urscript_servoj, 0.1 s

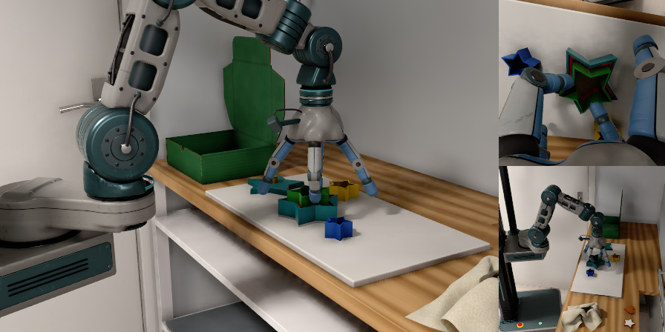R joints 60 -39 14 107 0 59 -57, 479 -275 68, 0 0 -100, 81 59 0, 41, tips 0 -29 157, 99 0 155, 0 30 157, -102 0 154. Torso joints 540. Base. Camera -392 -979 410, 68 69 -26, 70 -71 -3
servoj([1.0557, -0.6876, 0.2438, 1.8737, 0.0039, 1.0258, -1.0008])
rq_move(190)
set_thumb([0.000, -0.029, 0.157])
set_index([0.099, 0.000, 0.155])
set_middle([0.000, 0.030, 0.157])
set_ring([-0.102, 0.000, 0.154])
set_torso([0.540])
set_base([0.000, 0.000, 0.0000])

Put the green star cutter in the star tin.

servoj([1.0563, -0.6883, 0.2471, 1.8782, 0.0038, 1.0167, -1.0015])
rq_move(213)
set_thumb([0.000, -0.022, 0.154])
set_index([0.098, 0.000, 0.156])
set_middle([0.000, 0.017, 0.152])
set_base([0.000, 0.000, 0.0001])
